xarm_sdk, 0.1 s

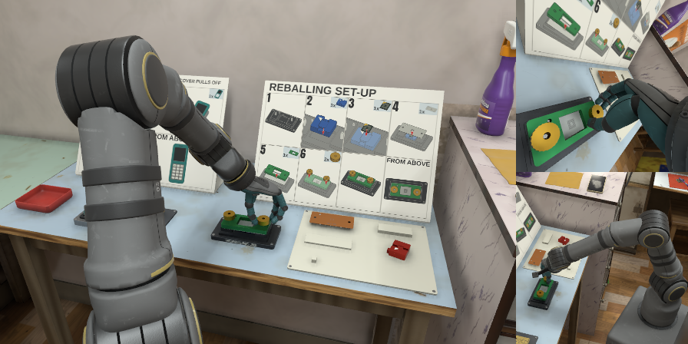R 473 107 43, 0 0 -100, 75 -66 0, 27, tips 13 19 105, 20 59 106, 6 59 105. Base. Camera -111 -244 504, 75 47 -46, 53 -85 -1
arm.set_servo_cartesian([472.6, 107.2, 43.4, -179.8, 0.2, 48.3])
arm.set_gripper_position(286)
arm.move_thumb(12.7, 19.4, 105.0)
arm.move_index(20.1, 59.3, 105.7)
arm.move_middle(5.5, 58.8, 105.0)
base.move(0.0, 0.0, 0.0)

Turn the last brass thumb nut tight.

arm.set_servo_cartesian([471.9, 108.1, 43.5, -179.9, 0.0, 79.8])
arm.set_gripper_position(281)
arm.move_thumb(12.5, 19.9, 104.9)
arm.move_middle(5.5, 58.5, 105.0)
base.move(0.0, 0.1, 0.0)
